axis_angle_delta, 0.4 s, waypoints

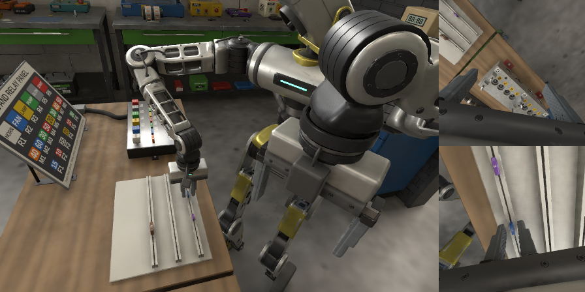R 329 -159 17, 0 0 -100, 83 -55 0, 20. L 464 192 368, 0 0 -100, 0 100 0, 110. Base. Camera 695 229 634, -62 -48 -62, -65 75 8

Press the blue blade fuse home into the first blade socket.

right position: 0.0 0.0 -0.1; gripper: 0.0
base: 0.0 0.0 0.0
